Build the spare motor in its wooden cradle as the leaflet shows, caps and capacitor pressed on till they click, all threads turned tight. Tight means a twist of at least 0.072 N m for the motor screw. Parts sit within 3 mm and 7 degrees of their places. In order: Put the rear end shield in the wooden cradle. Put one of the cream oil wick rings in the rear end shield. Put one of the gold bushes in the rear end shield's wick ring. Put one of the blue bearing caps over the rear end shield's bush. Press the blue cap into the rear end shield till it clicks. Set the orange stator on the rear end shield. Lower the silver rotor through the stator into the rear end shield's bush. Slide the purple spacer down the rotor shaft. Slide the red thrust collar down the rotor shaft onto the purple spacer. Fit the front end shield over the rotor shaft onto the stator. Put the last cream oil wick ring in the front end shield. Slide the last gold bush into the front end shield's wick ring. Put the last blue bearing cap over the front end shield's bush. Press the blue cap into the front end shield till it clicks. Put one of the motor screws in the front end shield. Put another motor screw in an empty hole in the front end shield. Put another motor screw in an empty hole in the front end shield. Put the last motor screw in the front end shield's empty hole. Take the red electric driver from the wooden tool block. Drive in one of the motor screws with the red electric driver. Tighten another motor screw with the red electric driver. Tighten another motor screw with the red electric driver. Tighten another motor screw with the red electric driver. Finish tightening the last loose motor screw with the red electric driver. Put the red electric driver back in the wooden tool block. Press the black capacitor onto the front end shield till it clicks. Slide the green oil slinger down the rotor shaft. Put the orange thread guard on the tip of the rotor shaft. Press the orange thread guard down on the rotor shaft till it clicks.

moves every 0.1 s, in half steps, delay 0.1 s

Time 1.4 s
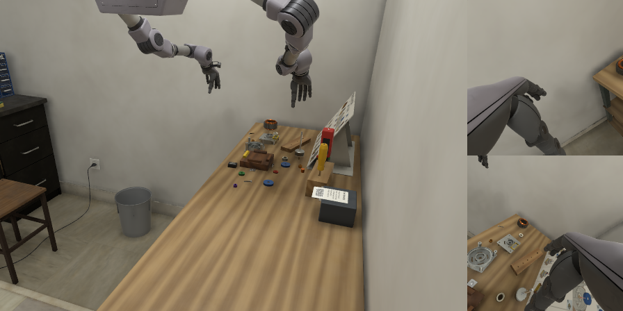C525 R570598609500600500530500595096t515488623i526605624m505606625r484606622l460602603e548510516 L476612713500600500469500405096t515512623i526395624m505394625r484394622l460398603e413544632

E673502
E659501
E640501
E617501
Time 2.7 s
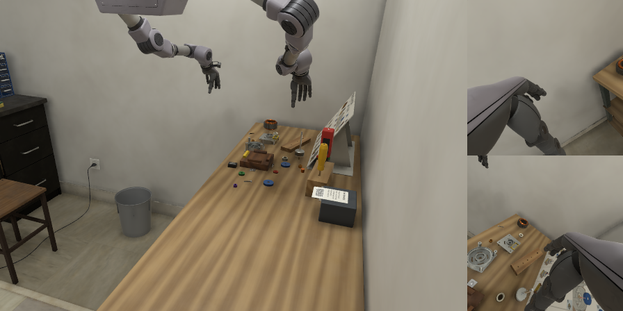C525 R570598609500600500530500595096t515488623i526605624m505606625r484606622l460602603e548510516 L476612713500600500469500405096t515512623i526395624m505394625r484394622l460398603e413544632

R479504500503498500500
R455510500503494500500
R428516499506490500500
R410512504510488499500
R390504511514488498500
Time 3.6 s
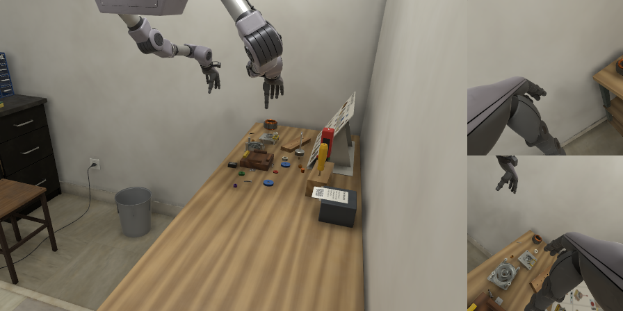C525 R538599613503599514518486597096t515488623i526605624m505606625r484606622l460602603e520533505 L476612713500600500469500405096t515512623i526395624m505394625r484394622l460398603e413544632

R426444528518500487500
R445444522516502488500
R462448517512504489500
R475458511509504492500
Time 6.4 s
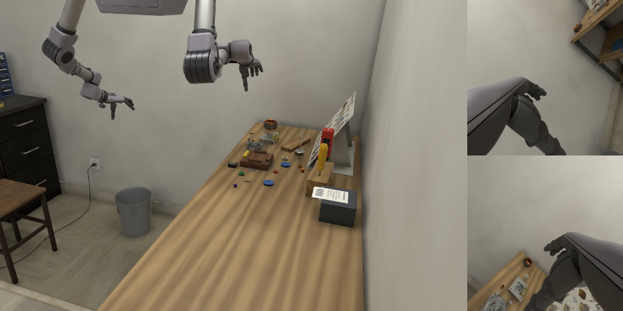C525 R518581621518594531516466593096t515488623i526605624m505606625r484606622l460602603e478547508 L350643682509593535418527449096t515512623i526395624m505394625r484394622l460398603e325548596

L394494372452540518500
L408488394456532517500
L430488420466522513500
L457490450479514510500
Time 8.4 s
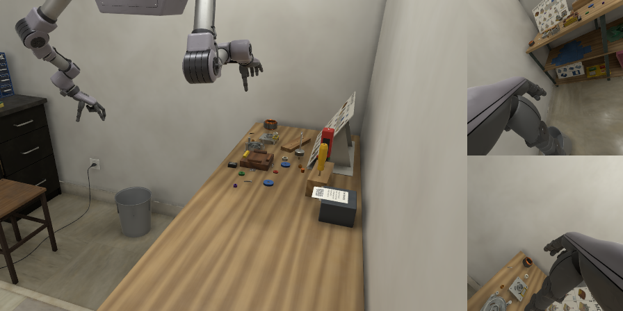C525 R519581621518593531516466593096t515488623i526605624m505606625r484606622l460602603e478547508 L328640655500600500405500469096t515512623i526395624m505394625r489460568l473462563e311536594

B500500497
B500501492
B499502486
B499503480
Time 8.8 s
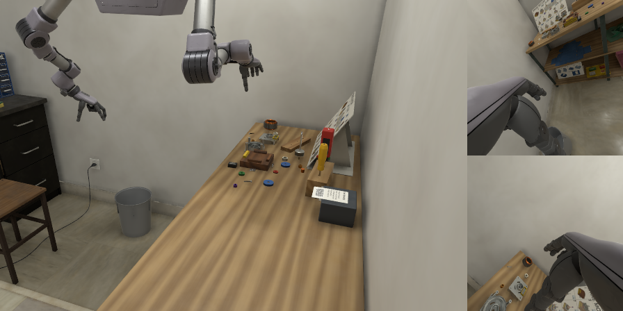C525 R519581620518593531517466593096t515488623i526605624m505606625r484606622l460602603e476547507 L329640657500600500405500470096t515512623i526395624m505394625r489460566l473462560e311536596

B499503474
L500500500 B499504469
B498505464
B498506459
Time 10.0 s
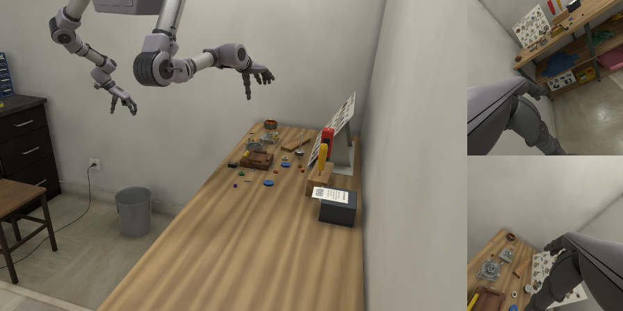C525 R525581580529593521552466578096t515488623i526605624m505606625r484606622l460602603e439547493 L364640688500600500400500510096t515512623i526395624m505394625r489460566l473462560e325536641

B497510421
B497511419
B497511417
B497512413
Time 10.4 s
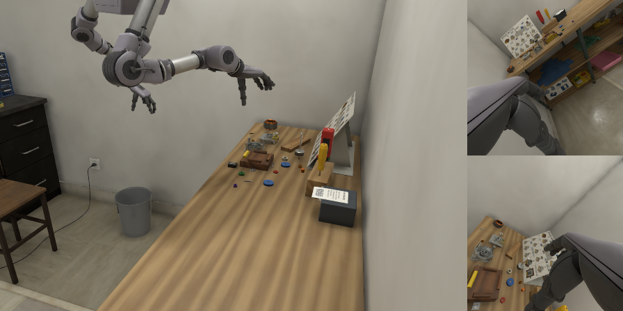C525 R521581560532593515566466567096t515488623i526605624m505606625r484606622l460602603e423547491 L385640698500600500404500529096t515512623i526395624m505394625r489460566l473462560e336536657

B497512410
B497512409
B497511410
B497512410
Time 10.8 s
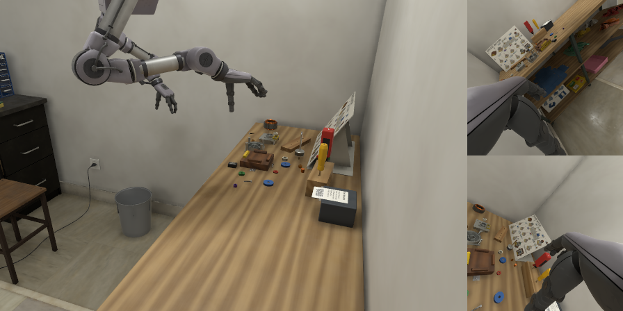C525 R512581537535593507581466548096t515488623i526605624m505606625r484606622l460602603e400547495 L414640704500600500415500552096t515512623i526395624m505394625r489460566l473462560e356536677

B497512409
B497512409
B497512408
B497512409
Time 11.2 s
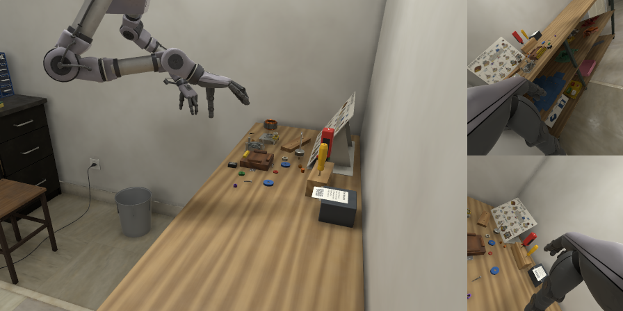C525 R496581516536593498591466526096t515488623i526605624m505606625r484606622l460602603e377547504 L445640703500600500431500572096t515512623i526395624m505394625r489460566l473462560e382536691

B497512410
B497511413
B497511414
B497511416
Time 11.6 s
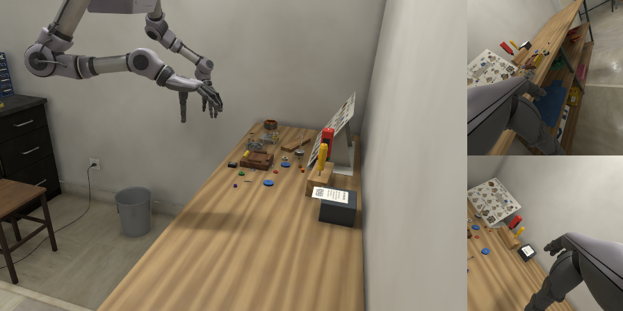C525 R473581498533593487594466499096t515488623i526605624m505606625r484606622l460602603e354547522 L477640692500600500454500589096t515512623i526395624m505394625r489460566l473462560e417536699

B497511418
B497510420
B497510426
B497509430
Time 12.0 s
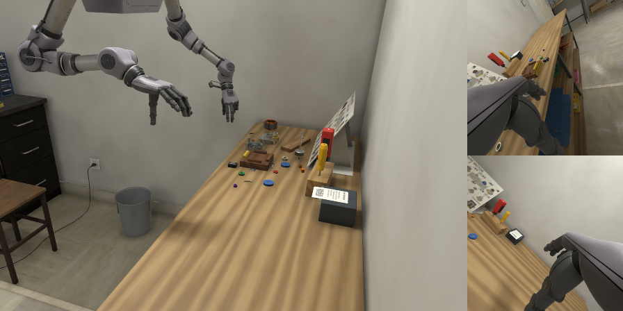C525 R454581490530593481592466479096t515488623i526605624m505606625r484606622l460602603e344547536 L498640679500600500473500596096t515512623i526395624m505394625r489460566l473462560e437536698

B497509432
B498508435
B498508439
B498507445
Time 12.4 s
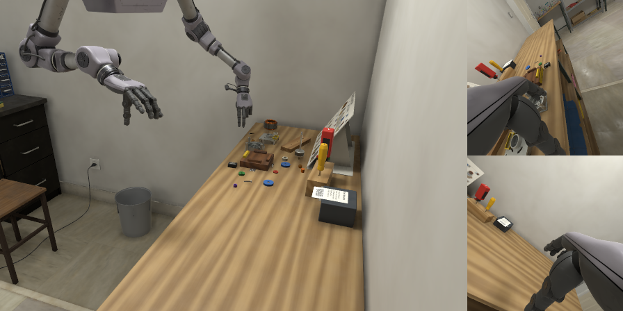C525 R433581485525593475585466460096t515488623i526605624m505606625r484606622l460602603e334547556 L516640660500600500495500600096t515512623i526395624m505394625r489460566l473462560e463536692

B498507450
B498506454
B498505460
B498504465
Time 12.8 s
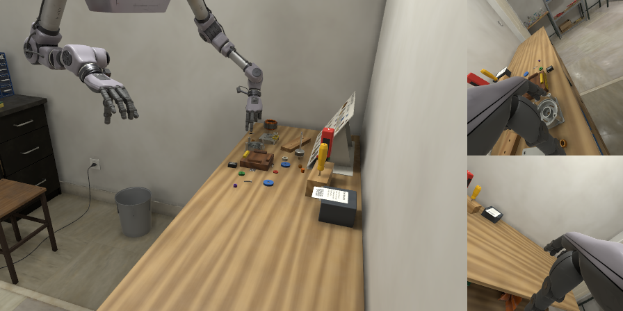C525 R419581485521593471579466448096t515488623i526605624m505606625r484606622l460602603e331547569 L526640647500600500509500600096t515512623i526395624m505394625r489460566l473462560e477536686

B499504470
B499503476
B499503481
B499502487
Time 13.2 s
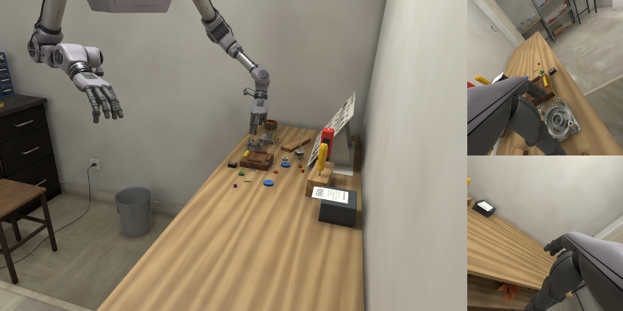C525 R410581486519593470574466442096t515488623i526605624m505606625r484606622l460602603e330547576 L531640638500600500517500599096t515512623i526395624m505394625r489460566l473462560e484536682

B500501493
hold
hold
hold
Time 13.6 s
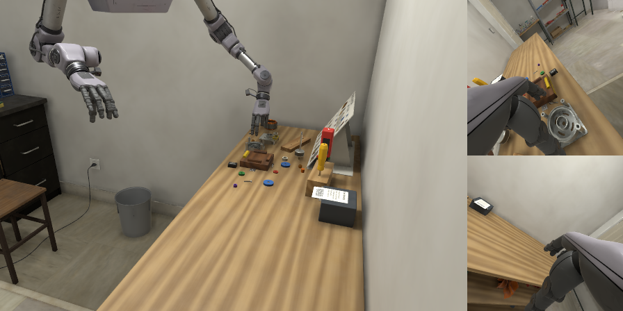C525 R408581486518593469573466441096t515488623i526605624m505606625r484606622l460602603e330547577 L532640636500600500519500598096t515512623i526395624m505394625r489460566l473462560e486536681

L499516497t500499500i500501500m500501500
L496532492
L495546490500502500500t500483504i499508503m500509501r500500499l500500499
L496550492t500497501i500502501m500503500r500500501l500500499
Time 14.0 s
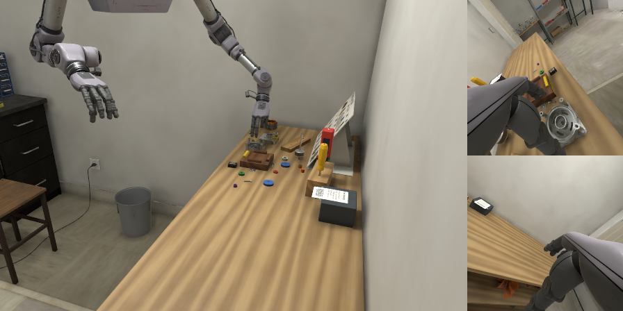C525 R409581486518593469573466441096t515488623i526605624m505606625r484606622l460602603e330547577 L531643636499600500519500598096t515511623i526396625m505394625r489460566l473462560e485539678

L498550495r500500501l500500501
L499544497l500500501
L500538500t500503499
L500532500
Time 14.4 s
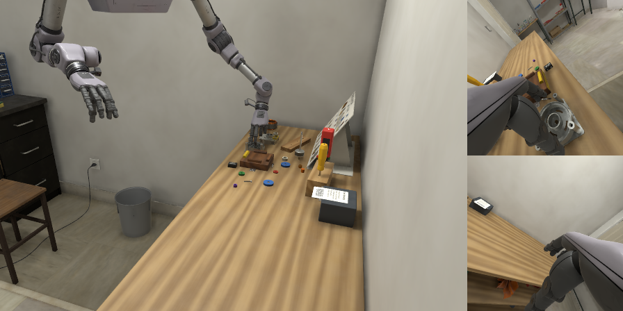C525 R408581486518593469573466441096t515488623i526605624m505606625r484606622l460602603e330547577 L531654634500600500520500598095t515508624i526398626m505398625r489460566l473462560e486547666

L500524500
L500516500
L500508500
L500504500500502500500
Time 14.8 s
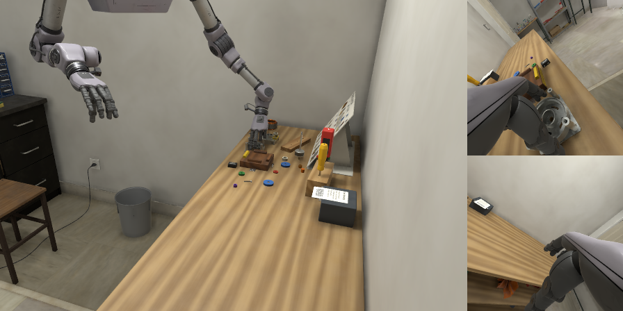C525 R408581486518593469573466441096t515488623i526605624m505606625r484606622l460602603e330547577 L531659634500600500520500598096t515508624i526398626m505398625r489460566l473462560e487549662

hold
hold
Lt500497501m500502500
Lt500493501i500503500m500505500
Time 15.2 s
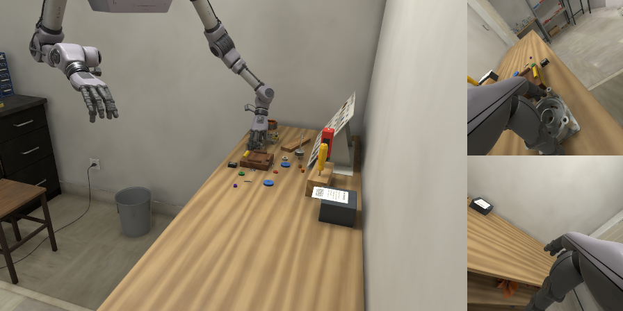C525 R408581486518593469573466441096t515488623i526605624m505606625r484606622l460602603e330547577 L531659634500600500521500598096t515508624i526398626m505398625r489460566l473462560e488549661

Lt500490500i499507500m500508500
Lt500490500i499509500m500510500
Lt500498499i499509499m500505500
Lt500496500i500499500m500502500r500500499l500500499
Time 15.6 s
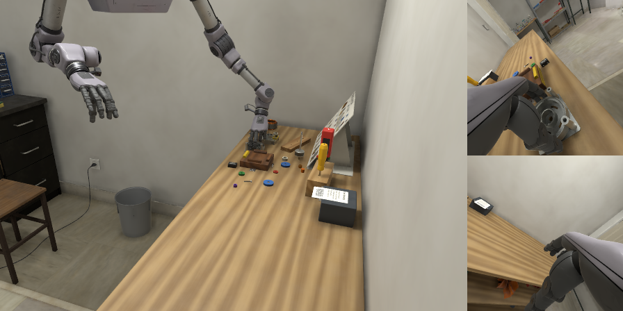C525 R408581486518593469573466441096t515488623i526605624m505606625r484606622l460602603e330547577 L531659634500600500521500598080t515500625i525405626m505404625r489460566l473462560e488549661

Lt501483501i500503501m500506500r500500497l500500498
Lt501470500i500508502m500511500l500500497
Lt501470499i499513501m500514499r500500497
L500498500t501471498i499515501m500518499r500500497l500500498
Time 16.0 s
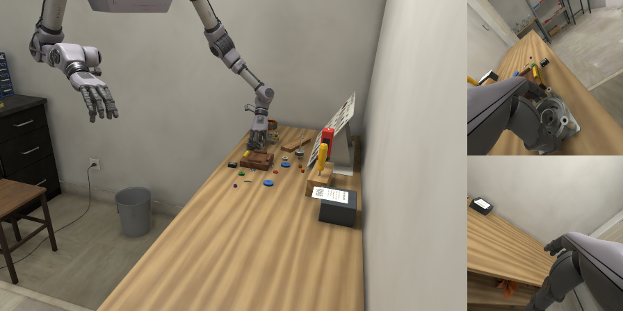C525 R408581486518593469573466441096t515488623i526605624m505606625r484606622l460602603e330547577 L531659634500600500521500598077t515497625i525405626m505404625r489460564l473462558e488549661

L500494500r500500497l500500498
L500488500r500500497l500500498
L500480500r500500497l500500498
L501462496
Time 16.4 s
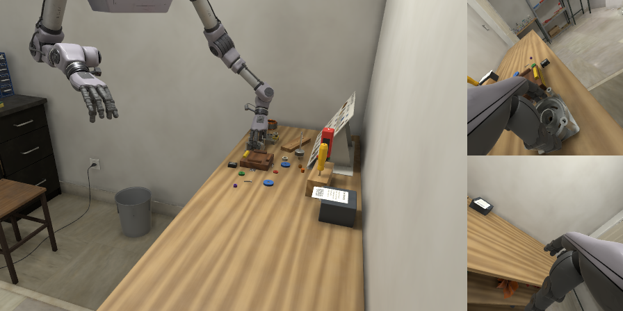C525 R408581486518593469573466441096t515488623i526605624m505606625r484606622l460602603e330547577 L530658634500600500521500598077t514497625i525406626m505405626r489460560l473462555e487548662

L501446485500502500500m500517498r500499497l500499498
L502440460500504500500
L500448430498506499500
L500468404498508499500t503470498r500499499l500499498
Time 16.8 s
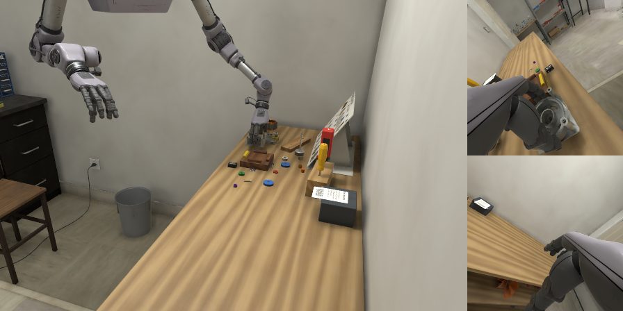C525 R408581486518593469573466441096t515488623i526605624m505606625r484606622l460602603e330547577 L531649631500600501522499598077t514497625i525406626m505405625r488459557l473462553e484544671

L502486394500508500500
L504496395500506500500
L502498405500506500500
L502500424
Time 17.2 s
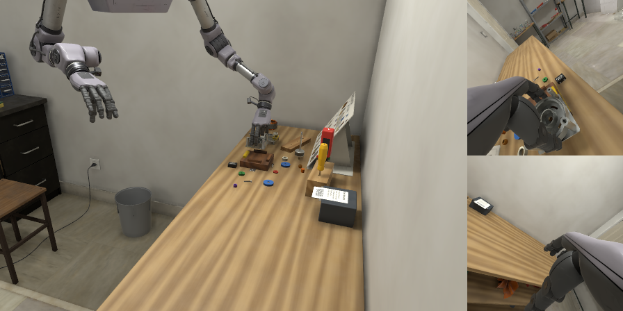C525 R408581486518593469573466441096t515488623i526605624m505606625r484606622l460602603e330547577 L531644608500600500527500596077t515497625i525406626m505405625r488458556l472461551e481552660

L502500435498504499500
L500500453
L500498466500502500500
L500498481500502500500
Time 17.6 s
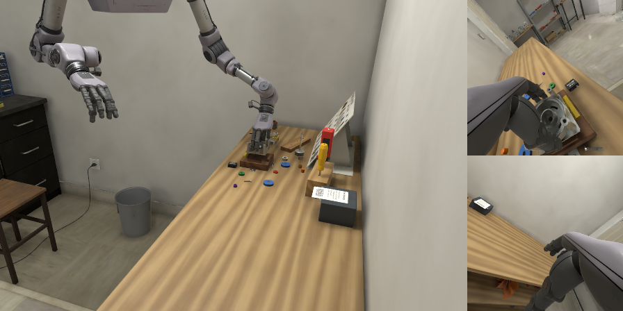C525 R408581486518593469573466441096t515488623i526605624m505606625r484606622l460602603e330547577 L531645596500600500530500595077t515497625i525406626m505405625r488458556l472461551e481555652

hold
hold
hold
L499514502502498501500
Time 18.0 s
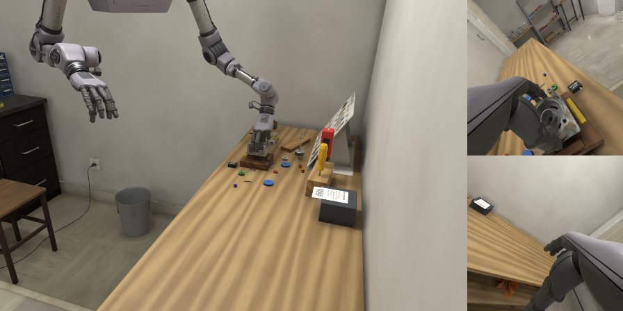C525 R408581486518593469573466441096t515488623i526605624m505606625r484606622l460602603e330547577 L531644595500600500530500595077t515497625i525406626m505405625r488458556l472461551e481555651

L499524502501496503500
L497522501
L499512502
L500508500
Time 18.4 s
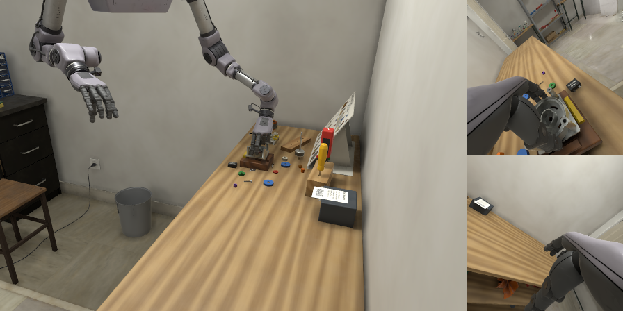C525 R408581486518593469573466441096t515488623i526605624m505606625r484606622l460602603e330547577 L531648595499600500529500596077t515497625i525406626m505405625r488458556l472461551e481556648

L501506498
L500508500
L499510502
L500510500
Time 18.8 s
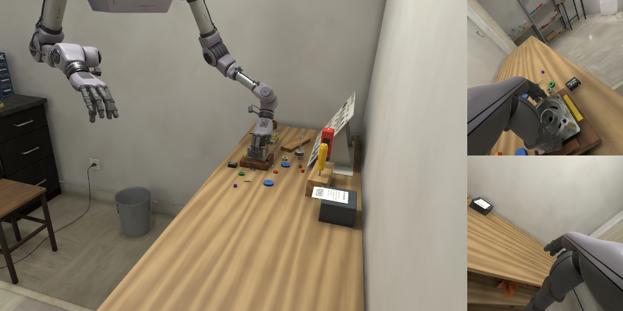C525 R408581486518593469573466441096t515488623i526605624m505606625r484606622l460602603e330547577 L531650595499600500529500596077t515497625i525406626m505405625r488458556l472461551e482556647

L500508500
L500504500
L500502500
hold
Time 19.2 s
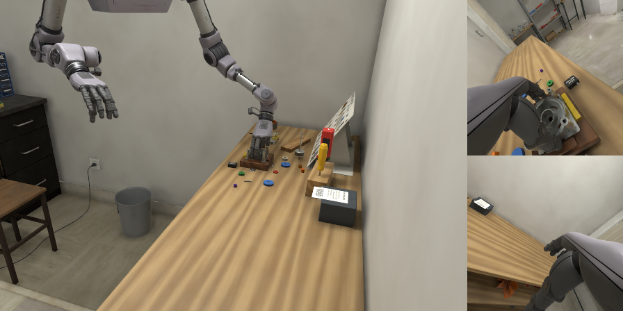C525 R408581486518593469573466441096t515488623i526605624m505606625r484606622l460602603e330547577 L531652595499600500529500596077t515497625i525406626m505405625r488458556l472461551e482557646

hold
L500502500502502501500t501477499i499510500m500513499r500499500l500499500
Lt500492500i500503500m500504500r500499500
L500500500500502500500t500501500i500499500m500499500r500501500l500501500
Lr500501500l500501500
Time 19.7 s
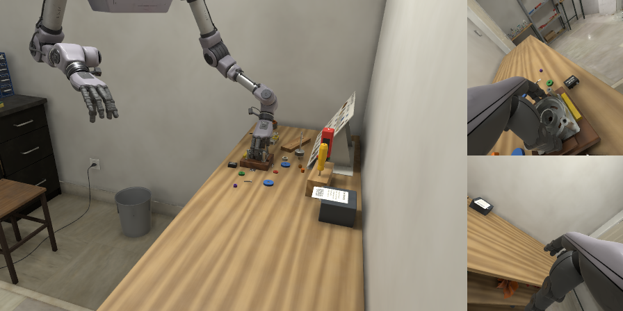C525 R409581486518593469573466441096t515488623i526605624m505606625r484606622l460602603e330547577 L531652595499600501530500595078t515498625i525406626m505405625r488457556l472460551e483557645

Li500499500m500499500
Lt500500501
Lt500502500i500497500m500497500
Lt500503500m500497500
Lm500498500
Lt500503500r500501505l500501504
L500498500t500500499i500501500m500502500r500502510l500501508
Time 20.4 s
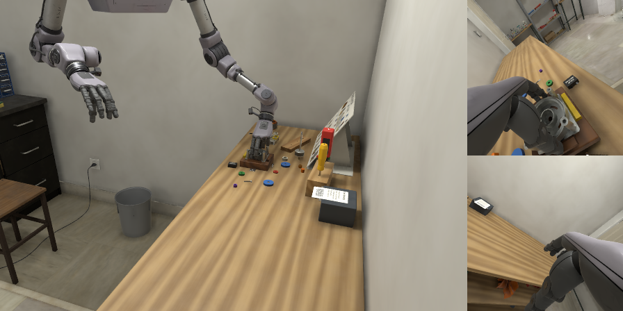C525 R408581486518593469573466441096t515488623i526605624m505606625r484606622l460602603e330547577 L531652595499600501530500595088t515503625i525401626m505400625r488458557l473461552e483557645

L500482500500496500500t500496500i500504500m500506500
L501466503500490500500t500492500i499508500m500509500
L504454512500476500500t500490500i499510500m500510500
L506456524500462500500t500490500i499510500m500510500
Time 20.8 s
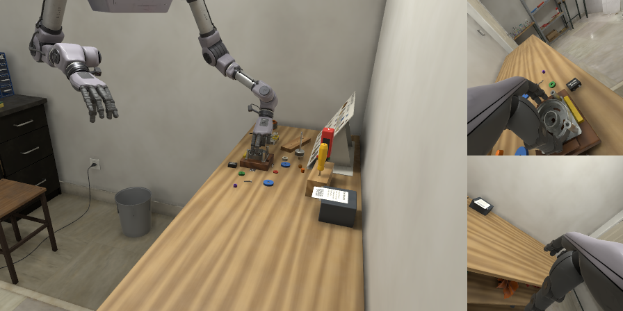C525 R408581486518593469573466441096t515488623i526605624m505606625r484606622l460602603e330547577 L531647595499600501526500597075t515498625i525408626m505408625r489460566l473462559e481556649

L512464543500450500500t500490500i499510500m500511500
L517476559498442499500t500490500i499510500m500511500
L522484569498438499500t500491500i499510500m500511500
L521488571500438500500t500491500i499510500m500506500
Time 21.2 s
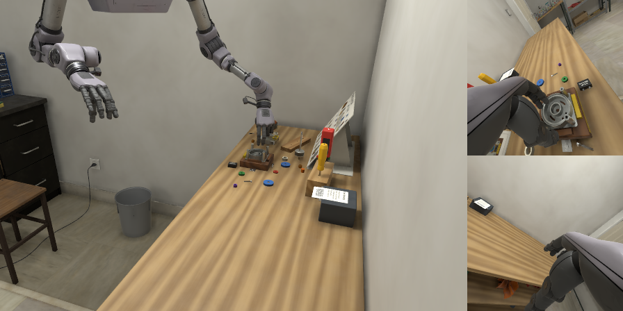C525 R408581486518593470573466441096t515488623i526605624m505606625r484606622l460602603e330547577 L534640607499600500484500599047t515484625i523422626m505423625r489460566l473462559e475550668

L522488569501440498500t500498500i500505500m500505500
L522490569501440498500t500497500i500504500m500504500
L521490571501438498500t500498499i500503499m500501500
L521490571501438498500t501488498i499507499m500505499r500500498l500500499
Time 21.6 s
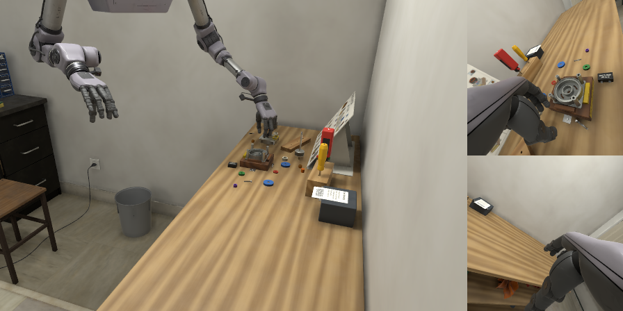C525 R408581486518593469573466441096t515488623i526605624m505606625r484606622l460602603e330547577 L539638621499600500444499583036t515479625i523429626m505428625r489460566l473462559e470544678

L521490571501438498500t500498500i500500499m500501500r500500501l500501500
L521490571500438500500t501493499i500502499m500504499r500500499
L522490569501438498500t500504501i500497501m500499501r500500501
L524492570501440498500i500498501
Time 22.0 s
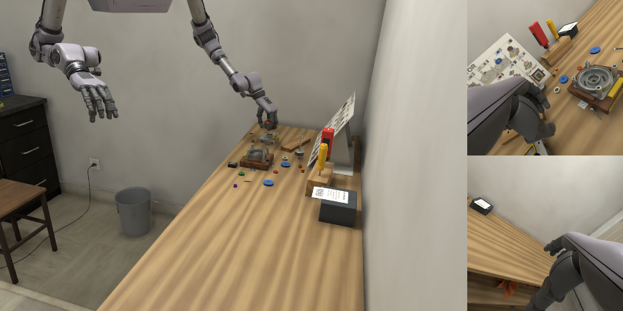C525 R408581486518593469573466441096t515488623i526605624m505606625r484606622l460602603e330547577 L543635634499600499417499556027t515473624i522432624m505431625r489460565l473463559e467541682

L522492574503438499500
L522490574503438499500m500499500
L521490571501438498500
L523490572501436498500
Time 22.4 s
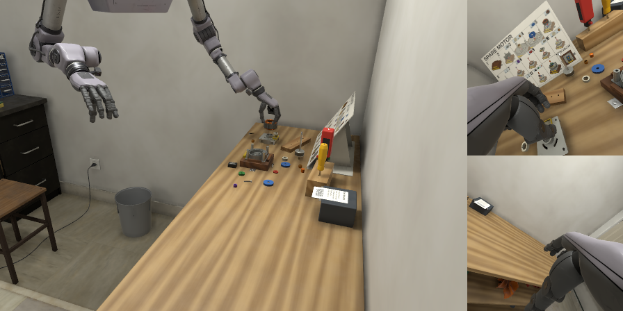C525 R408581486518593469573466441096t515488623i526605624m505606625r484606622l460602603e330547577 L547633648499600500401499516033t515477625i523429626m505429626r489460566l473463559e467538686

L524490570500438500500
L524488570500438500500
L522488569500438500500
L521488571501438498500
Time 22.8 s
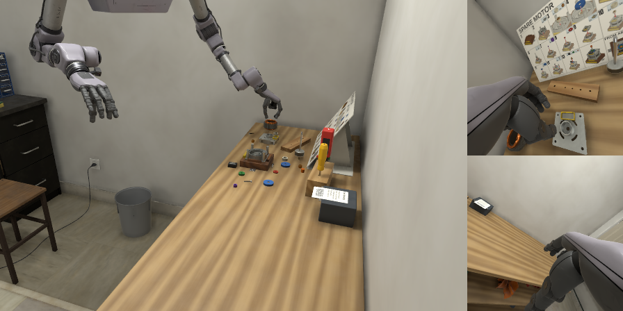C525 R408581486518593469573466441096t515488623i526605624m505606625r484606622l460602603e330547577 L552631663500600499404500473033t515477625i523429626m505429625r489460566l473463559e470535688

L522490569502440501500
L521490567502440501500
L519492560502446501500
L516496550500454500500
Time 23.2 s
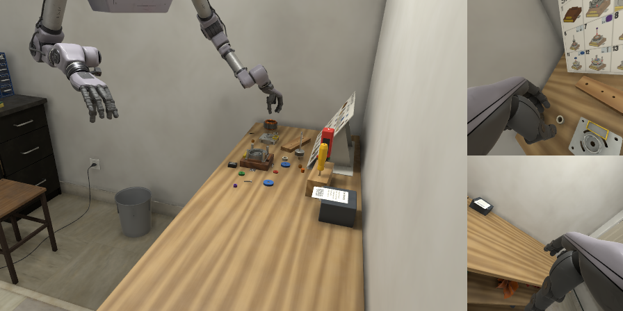C525 R409581486518593469573466441096t515488623i526605624m505606625r484606622l460602603e330547577 L557629678500600500426500432033t515477625i523429626m505429625r489460566l473463559e476532688

L512506538500462500500
L509516529502468501500
L503522514502478501500
L502518505500484500500
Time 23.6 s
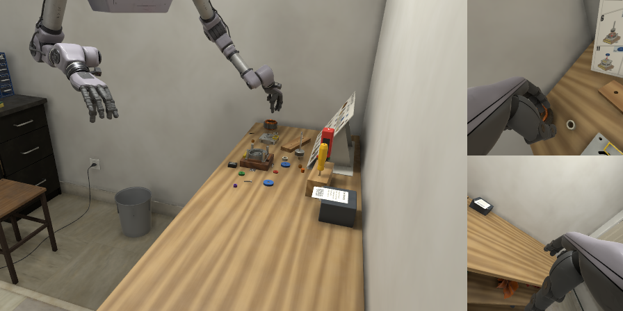C525 R408581486518593469573466441096t515488623i526605624m505606625r484606622l460602603e330547577 L558631684500600500443500418033t515477625i523429626m505429625r489460566l473463559e479535685

L501510503
L500504500
L498502499502500501500
hold
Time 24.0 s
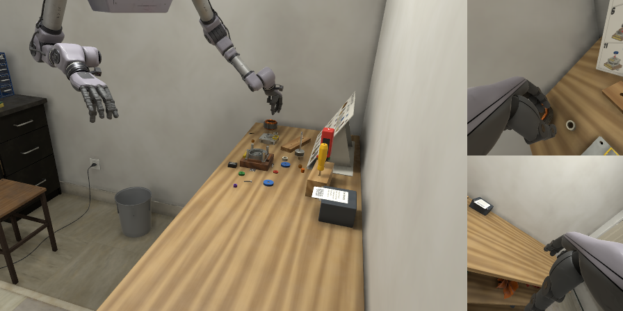C525 R408581486518593469573466441096t515488623i526605624m505606625r484606622l460602603e330547577 L559632685500600500447500415033t515477625i523429626m505429625r489460566l473463559e480538682

hold
hold
R500510500e500510500 L500510500e500510500
R500526500e500526500 L500526500e499526502
R500544500e500542500 L500544500e500542500
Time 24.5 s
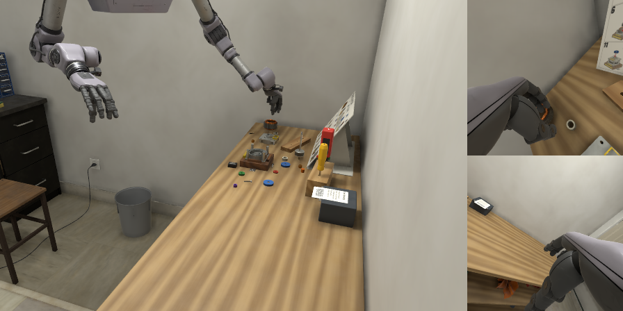C525 R408581486518593469573466441096t515488623i526605624m505606625r484606622l460602603e330548577 L559633685500600500447500415033t515477625i523429626m505429625r489460566l473463559e479538682

R500550500e500546500 L502550501e499548497
R500550500e502546501 L502550501e499550496
R500538500e500542500 L501538498e501540504
R500526500e498534499 L500526500e499526508
